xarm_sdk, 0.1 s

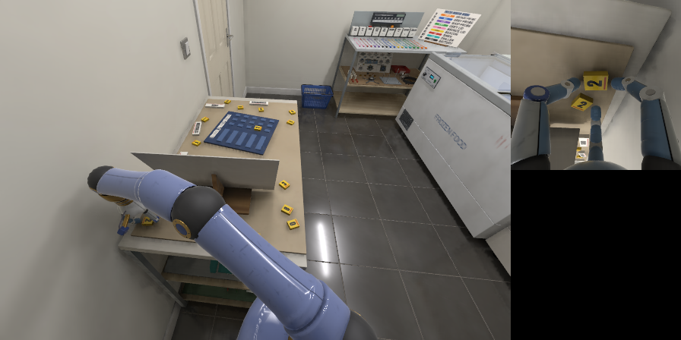R 428 541 35, 21 1 -98, 45 89 11, 53, tips 0 -35 146, 30 17 147, -30 18 147. Base. Camera 21 152 681, 70 1 -71, 1 -100 0
arm.set_servo_cartesian([427.9, 540.6, 35.3, 173.8, 10.4, 151.8])
arm.set_gripper_position(320)
arm.move_thumb(0.0, -34.7, 146.4)
arm.move_index(30.0, 17.2, 146.7)
arm.move_middle(-30.1, 17.5, 146.6)
base.move(0.0, 0.0, 0.0)

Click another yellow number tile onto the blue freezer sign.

arm.set_servo_cartesian([427.8, 540.8, 29.6, 173.7, 10.4, 151.8])
arm.set_gripper_position(266)
arm.move_thumb(0.0, -30.5, 145.9)
arm.move_index(23.9, 13.7, 145.2)
arm.move_middle(-24.1, 14.0, 145.2)
base.move(0.1, -0.1, 0.0)
